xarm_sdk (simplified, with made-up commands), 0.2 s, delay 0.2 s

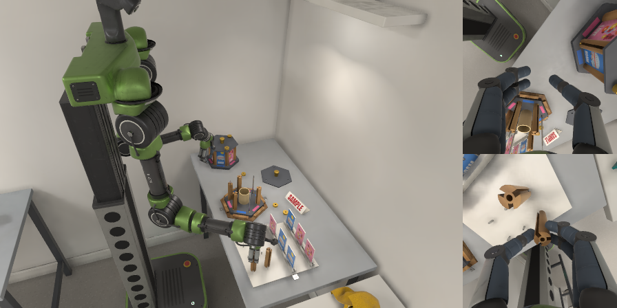R 426 -350 959, 0 0 -100, -43 -90 0, 15, tips 0 -15 144, 12 17 146, -12 18 146. L 345 267 1013, 0 1 -100, 76 65 0, 29, tips 0 24 145, 12 -23 147, -12 -23 147. Base. Camera 151 -1021 2020, 20 77 -60, 97 -24 1
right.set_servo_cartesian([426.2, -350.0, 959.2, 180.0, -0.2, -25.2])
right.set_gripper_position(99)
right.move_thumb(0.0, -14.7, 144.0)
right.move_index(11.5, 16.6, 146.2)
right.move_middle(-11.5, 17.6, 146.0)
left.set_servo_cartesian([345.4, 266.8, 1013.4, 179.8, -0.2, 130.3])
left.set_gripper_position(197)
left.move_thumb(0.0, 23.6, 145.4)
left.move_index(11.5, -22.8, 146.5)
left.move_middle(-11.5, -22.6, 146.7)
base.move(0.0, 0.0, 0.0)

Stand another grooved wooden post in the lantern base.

right.set_servo_cartesian([426.6, -347.5, 972.6, 180.0, -0.2, -25.2])
right.set_gripper_position(0)
right.move_thumb(0.0, 4.6, 134.3)
right.move_index(11.5, 0.0, 139.7)
right.move_middle(-11.5, 0.5, 140.0)
left.set_servo_cartesian([345.4, 267.0, 1013.4, 179.8, -0.2, 130.3])
left.move_thumb(0.0, 23.0, 145.3)
left.move_index(11.5, -23.1, 146.5)
left.move_middle(-11.5, -22.7, 146.7)
